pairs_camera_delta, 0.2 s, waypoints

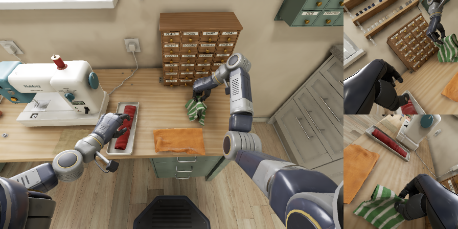R 130 -68 732, -2 57 82, -99 -13 7, 0, tips 15 39 123, 17 54 124, 7 45 62, -10 43 56, -22 42 51. L -179 39 599, 22 2 97, -31 95 6, 16, tips 15 -25 124, 15 -68 125, 7 -43 74, -10 -40 66, -21 -39 60. Base. Head 0 55. Camera 904, 0 -57 -82

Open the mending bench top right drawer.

R: position x=+0 y=-12 z=-18 rotation rx=+0.0 ry=-0.2 rz=+1.0 thumb thumb_x=+2 thumb_y=+16 thumb_z=-6 index index_x=+3 index_y=-15 index_z=-6 middle middle_x=+0 middle_y=+0 middle_z=+0 ring ring_x=+0 ring_y=+0 ring_z=+0 little little_x=+1 little_y=-1 little_z=+0 | L: position x=+0 y=+0 z=+0 grip=-1 thumb thumb_x=+0 thumb_y=+0 thumb_z=+0 index index_x=+0 index_y=+0 index_z=+0 middle middle_x=+0 middle_y=+0 middle_z=+0 ring ring_x=+0 ring_y=+0 ring_z=+0 little little_x=+0 little_y=+0 little_z=+0 | base forward=+0 left=+0 turn_left=+0.0
